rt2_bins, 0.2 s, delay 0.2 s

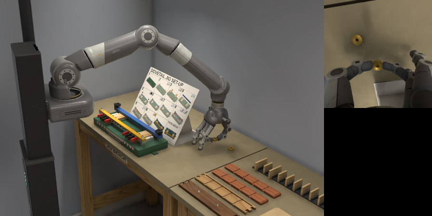R 710 -199 40, -2 0 -100, -100 -4 2, 22, tips 0 -25 157, 30 95 176, 0 20 160, -30 95 176. Base. Camera -259 -1866 1053, 35 84 -40, 92 -38 0

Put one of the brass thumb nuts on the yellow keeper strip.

0 93 120 136 127 128 146 243 128 130 127 128 128 128 128 124 125 128 128 128 128 128 128
